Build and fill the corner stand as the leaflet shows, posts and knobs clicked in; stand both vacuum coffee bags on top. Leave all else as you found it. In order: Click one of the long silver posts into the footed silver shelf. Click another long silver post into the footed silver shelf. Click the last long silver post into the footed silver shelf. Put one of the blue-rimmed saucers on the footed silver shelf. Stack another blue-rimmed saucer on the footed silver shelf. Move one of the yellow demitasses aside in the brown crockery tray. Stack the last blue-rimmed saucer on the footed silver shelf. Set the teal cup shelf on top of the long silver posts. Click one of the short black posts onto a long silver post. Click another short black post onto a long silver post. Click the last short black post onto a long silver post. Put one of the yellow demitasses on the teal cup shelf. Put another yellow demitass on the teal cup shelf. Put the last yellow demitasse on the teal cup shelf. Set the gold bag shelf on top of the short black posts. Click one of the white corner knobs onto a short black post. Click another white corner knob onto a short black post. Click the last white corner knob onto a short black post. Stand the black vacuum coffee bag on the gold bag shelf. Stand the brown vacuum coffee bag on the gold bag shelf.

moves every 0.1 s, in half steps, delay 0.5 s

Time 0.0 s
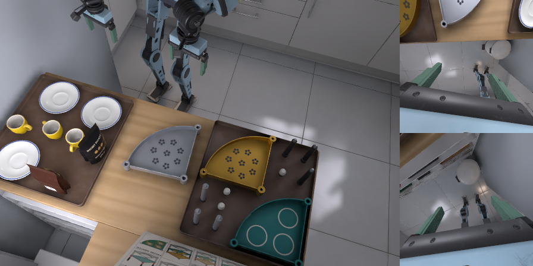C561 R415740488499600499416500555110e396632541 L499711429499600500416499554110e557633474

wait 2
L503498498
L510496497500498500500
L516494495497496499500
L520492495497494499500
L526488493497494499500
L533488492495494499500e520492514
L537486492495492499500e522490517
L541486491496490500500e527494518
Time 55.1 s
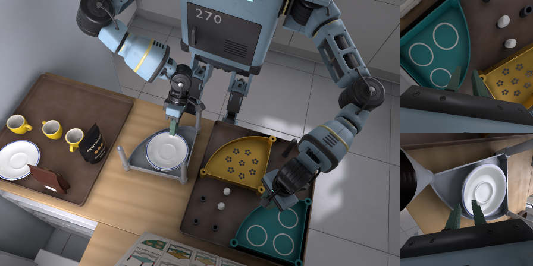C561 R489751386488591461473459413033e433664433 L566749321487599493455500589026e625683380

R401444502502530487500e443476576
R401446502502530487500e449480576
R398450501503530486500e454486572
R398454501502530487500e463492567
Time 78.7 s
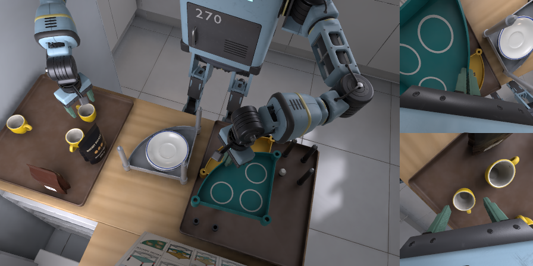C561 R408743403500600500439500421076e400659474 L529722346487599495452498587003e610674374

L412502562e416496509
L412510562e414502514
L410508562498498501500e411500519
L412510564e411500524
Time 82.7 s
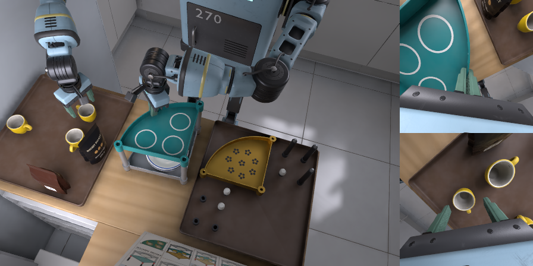C561 R408742403500600500439500421076e400659474 L472722387489599493450500587010e555671383

L545452488492480501500
L563476479490470502500e553478476
L569490473488466502500
L571496472488464502500
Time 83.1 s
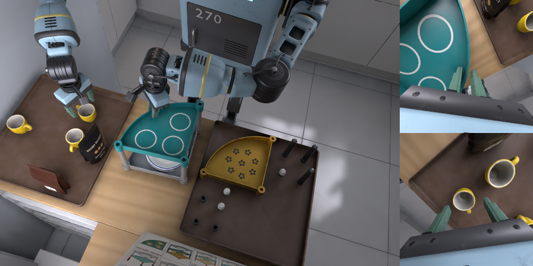C561 R408743403500600500439500421076e400659474 L472721387488599493450500586020e555671383

L571500472487464500500
L571498472487464500500
L571498474487464500500
L573500473487464500500
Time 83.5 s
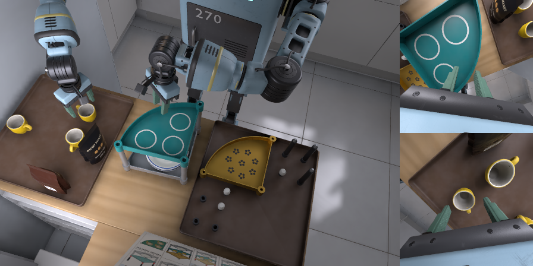C561 R408743403500600500439500421076e401659474 L481711385489599487439503579036e563665379

L573500473485464501500e554490491
L573500473486464503500
L573498473488466502500e552488496
L575504477489464500500e551476499
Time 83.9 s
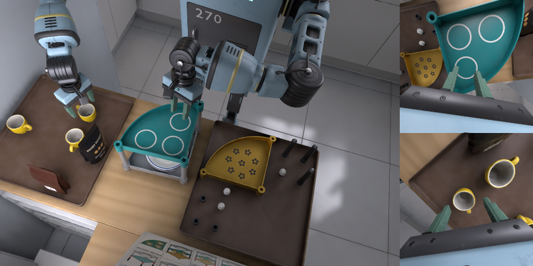C561 R408743403500600500439500421076e401659474 L496711379493597475420509559036e575664375

L577508483487464500500e549476499
L579514488485464501500e549482501
L581522494487464500500e548484502
L580524499488464502500e546492504
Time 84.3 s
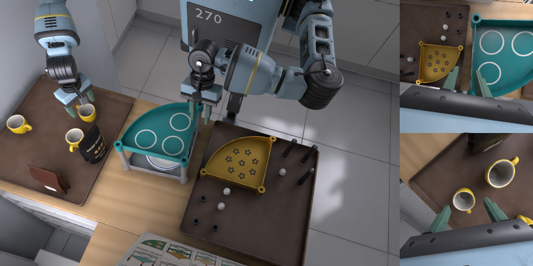C561 R408742403500600500439500421076e401659474 L512710373499593464407513535036e587663373

L582532504488464502500e544494505
L584534508487464500500e541492507
L586534509487464500500e539488507
L586536509485464501500e539492507
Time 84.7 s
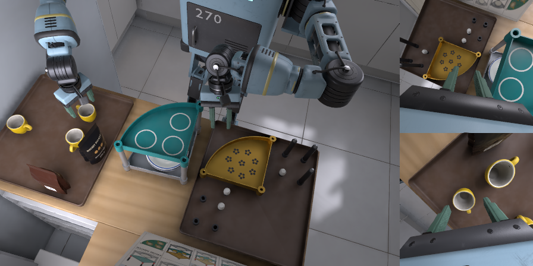C561 R408743403500600500439500421076e401659474 L528712369509590457401514508036e598659373

L586536509486464503500e541506508
L582534509488464502500
L584536510489464500500
L584536510487464500500
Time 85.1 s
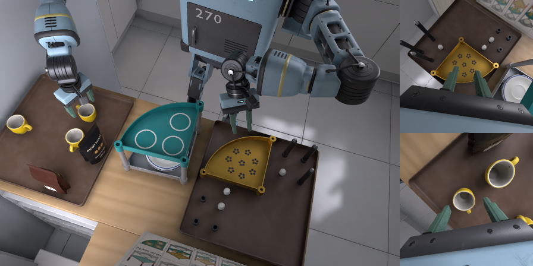C561 R408742403500600500439500421076e401659474 L546719370520586453403512480036e608657374

L584534510485464501500
L576532511488466502500e547522517
L563526509490472502500
L543518506494482500500
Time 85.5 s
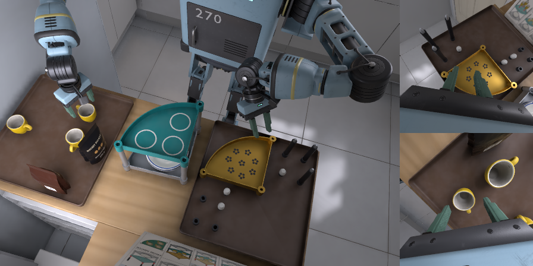C561 R408742403500600500439500421076e401659474 L564726372532582452411507454036e617658376

L518510504
R500500500
hold
hold
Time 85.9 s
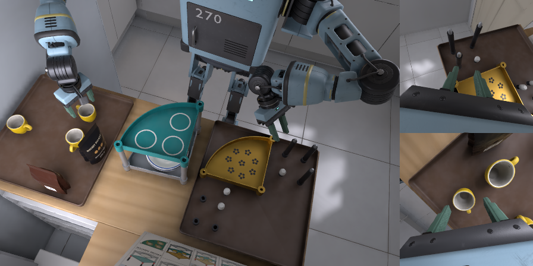C561 R408742403500600500439500421076e401659474 L582734374544578454427501432036e628664379

hold
hold
hold
L507512489500498500500
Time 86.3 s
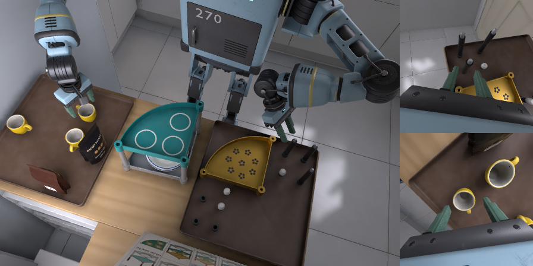C561 R408742403500600500439500421076e401659474 L588736375547576456432499426036e631666381

L514526480502498499500
L520534478
L520532480
L519530482
L518528485
L511518490
hold
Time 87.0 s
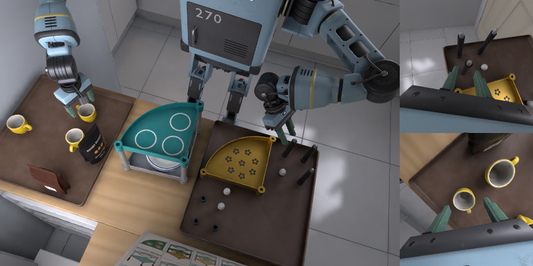C561 R408742403500600500439500421076e401659474 L589739372548576457433500426036e632667381

hold
L499500503500500500464
hold
L500500500
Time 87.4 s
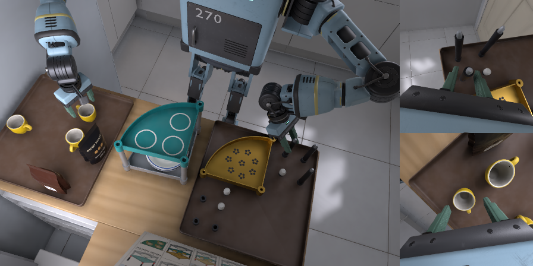C561 R408742403500600500439500421076e401659474 L593746368548577457433500426036e635669383

hold
hold
hold
L497478499e499484498
